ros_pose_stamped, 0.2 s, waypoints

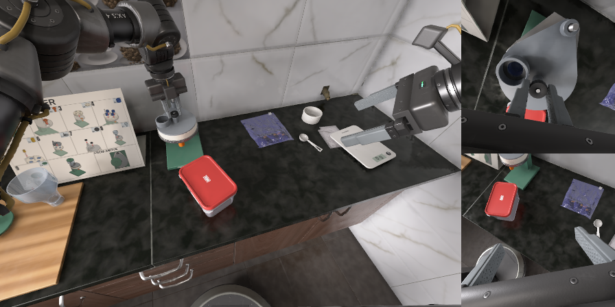R 427 -261 368, 41 49 -77, 83 -55 9, 110. L 668 185 217, 0 -1 -100, 47 -88 1, 27. Base. Camera 128 -2 612, 66 -1 -75, -1 -100 0
right_pose: {position: {x: 0.4272, y: -0.2610, z: 0.3679}, orientation: {x: -0.820, y: -0.460, z: -0.318, w: 0.122}}
right_gripper: {position: 0.1100}
left_pose: {position: {x: 0.6685, y: 0.1852, z: 0.2169}, orientation: {x: 0.970, y: 0.244, z: -0.001, w: 0.004}}
left_gripper: {position: 0.0267}
base: {forward: 0.0000, left: 0.0000, turn_left: 0.000}

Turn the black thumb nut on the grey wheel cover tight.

right_pose: {position: {x: 0.4274, y: -0.2606, z: 0.3679}, orientation: {x: -0.820, y: -0.460, z: -0.318, w: 0.122}}
left_pose: {position: {x: 0.6685, y: 0.1851, z: 0.2170}, orientation: {x: 0.970, y: 0.245, z: -0.001, w: 0.003}}
left_gripper: {position: 0.0367}
